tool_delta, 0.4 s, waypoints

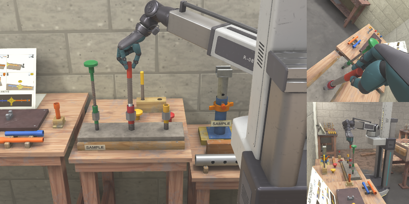R -102 469 1326, 0 100 0, -99 0 -15, 13, tips 15 33 122, 24 60 122, 6 61 122, -8 28 65, -17 31 56. Base. Camera 1566, -1 43 90, 100 2 0

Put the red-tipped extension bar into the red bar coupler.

R501501502500500500487t502519492i497489496m500491496r500500499l501500501 B500500500
